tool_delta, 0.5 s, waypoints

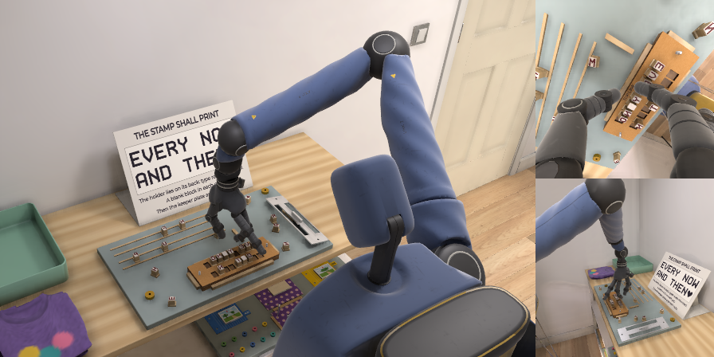R -45 1219 1358, 2 100 -2, 86 -2 -51, 71, tips 0 -18 176, 15 25 178, -15 126 155. Base. Camera 1310, 4 60 80, 100 -6 0

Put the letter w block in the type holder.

R535453501502501410499t500500500i500500500m500500500 B500500500
